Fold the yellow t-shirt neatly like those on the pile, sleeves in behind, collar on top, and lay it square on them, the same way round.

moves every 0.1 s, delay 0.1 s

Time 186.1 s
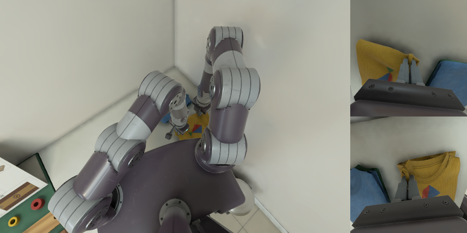C565 R534704354500600500567500426007e533578345 L504706325500600500430500571007e489582307

R500499499
hold
hold
R499497499 L499497499
R498494500 L498494500
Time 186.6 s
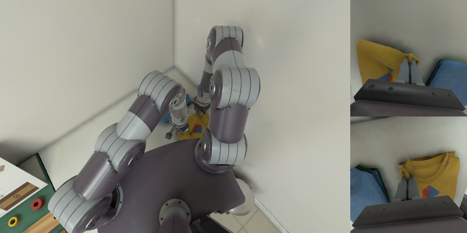C565 R534704354500600500567500426007e533578345 L504706325500600500430500571007e489582307

R498492501 L497492501
R497491502 L496491502
R496491503 L496490503
R496491503499500500500 L495490503
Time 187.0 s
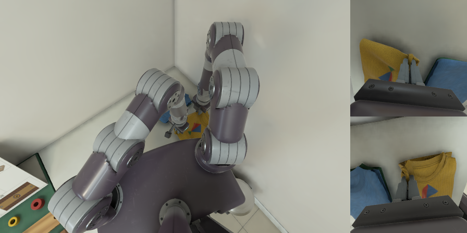C565 R533701355500600500567500426007e532574346 L503702326500600500430500571007e488579307

R495491504 L494490504
R494491505 L494490505
R494492505 L494492505
R494494505 L494494504
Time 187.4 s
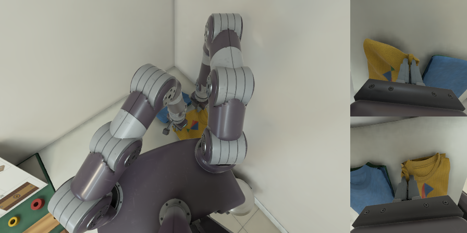C565 R531697358500600500567500426007e530571349 L500698329500600500430500571007e485576307

R495496504 L494495504
R496497503500500500500e497499498 L495496503e497499502
hold
R499498499 L499498499
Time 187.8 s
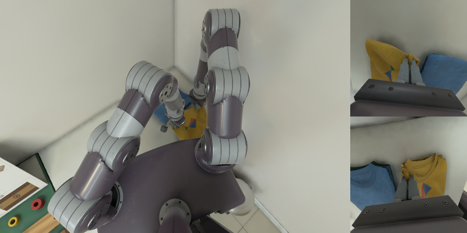C565 R529696360500600499567499426007e529570349 L499697331500600500430500571007e483575308

hold
hold
hold
hold
hold
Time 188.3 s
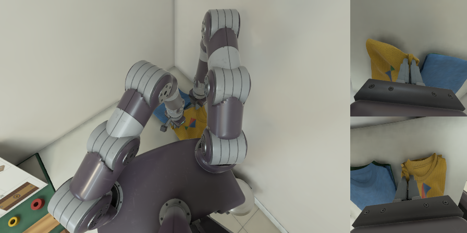C565 R529696360500600499567499426007e529570349 L499697331500600500430500571007e483575308

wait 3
R498499501 L498499501
R496498503 L496499502
R495498504 L494499504
R494498505 L493498505
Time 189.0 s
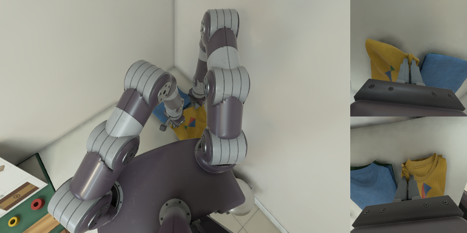C565 R527695362500600499567499425007e528570349 L497697332500600500430500571007e482575308

R492498507 L493498506
R491498507 L492498507
R490498508 L490499508
R490498510 L489499508501500500500
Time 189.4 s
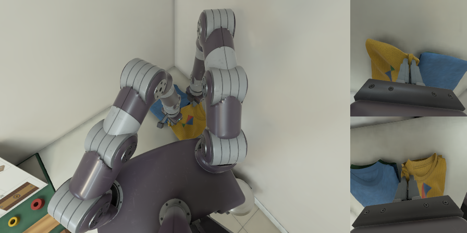C565 R524695365500600499567499426007e525570349 L494696336500600500430500571007e479575310

R489498511501500500500 L489498509
R488498511 L489498510
R488499511 L488499511
R487499512 L487499512
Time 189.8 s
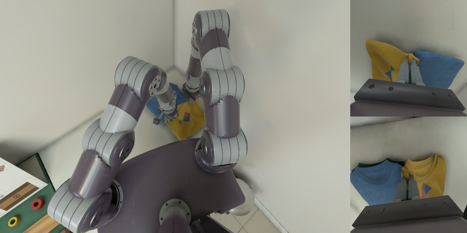C565 R519695370500600500567500426007e522571350 L490696341500600501430500571007e476575313

R487499513 L486499512
R487499513 L486499512
R487499513 L486499512
R486498513 L487499512
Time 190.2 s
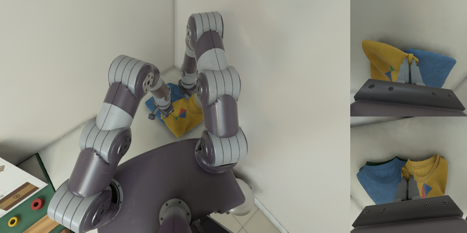C565 R514695376500600500567500426007e518573350 L484696346500600500430500571007e471577315

R486499513 L487499512
R487500513 L487500511
R487500512 L486501511
R487500512 L487501512
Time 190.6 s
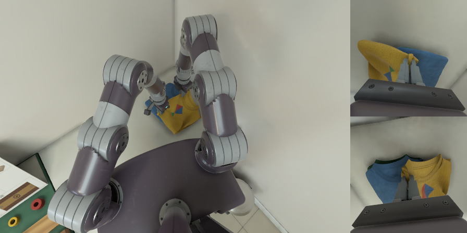C565 R508695383500600500567500426007e515576351 L478697353500600500430500571007e467579317

R488501512 L487500511
R488501512 L488500511501500501500
R488501511 L489501510
R489501510 L490501509
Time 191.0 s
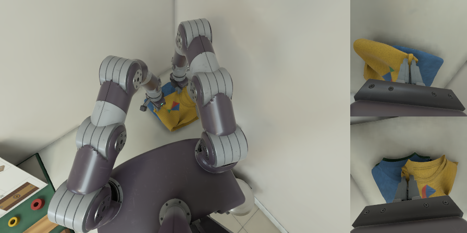C565 R503696388500600500567500426007e512579352 L474697358500600501430499571007e464581319

R491501509 L490501508
R491501508 L490502507
R492501507 L492501506
R493500507 L493500505
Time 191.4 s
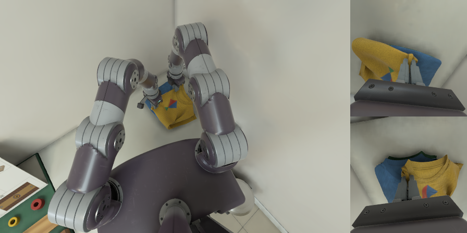C565 R500697392500600500567500426007e510583353 L470698361500600501430499571007e461583321

R494500505 L494500504
R496500503 L495501503
L497500501
hold
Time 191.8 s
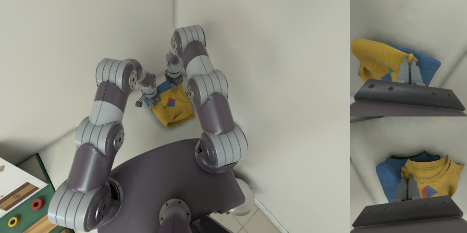C565 R498697393500600500567500426007e510584353 L469699363500600501430499571007e460585321

hold
hold
R499499499
hold
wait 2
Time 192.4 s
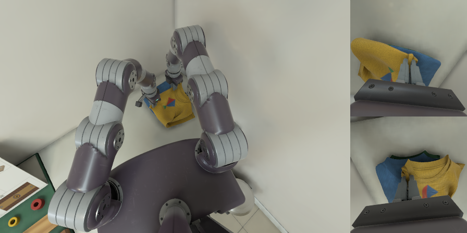C565 R498697394500600500567500426007e510584353 L469699363500600501430499571007e460585321

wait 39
R502498497 L501499497
R504498495 L503499495
R505498493 L505498493
R507497491 L506498491
R509497489 L507498490
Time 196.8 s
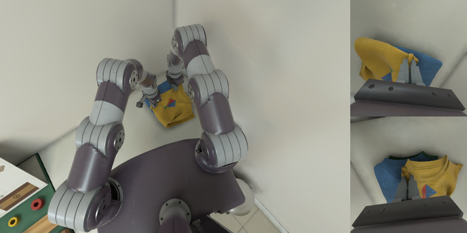C565 R500697391500600500567500425007e511582353 L471698360500600501430499571007e461583320

R509497489 L508497490
R509498488 L508497488499500500500
R510498487 L509498488
R510497487 L509498489
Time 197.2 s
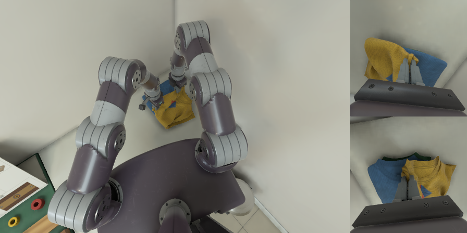C565 R504696387500600500567500426007e513579352 L474698357500600501430499571007e464581319

R510497488 L508498489
R509498489 L507498490
R507498490 L507498491
R506498492 L506498493
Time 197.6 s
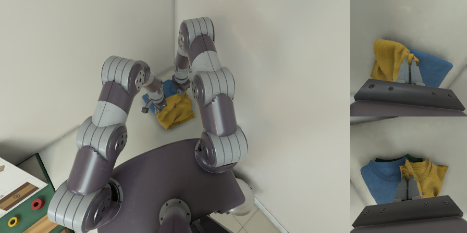C565 R508696383500600500567500426007e515576351 L477697353499600500430499571007e467580318

R504498494 L504499494
R502498496
hold
L499499499500500499500
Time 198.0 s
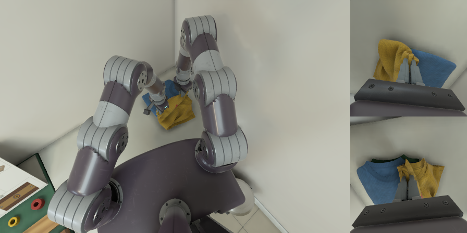C565 R509696381500600500567500426007e516575351 L479697351499600500430499571007e468579317

hold
hold
hold
R500500497 L499499498
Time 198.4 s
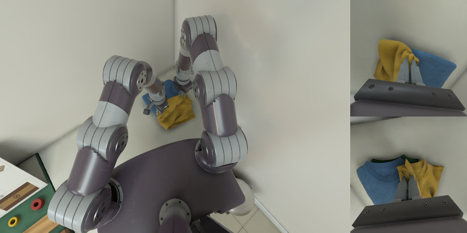C565 R509696381500600500567500426007e516576351 L479697352500600500430500571007e467579317

R500500494
R499500493 L499500498
R499501493 L499500497
R500502493 L499500497
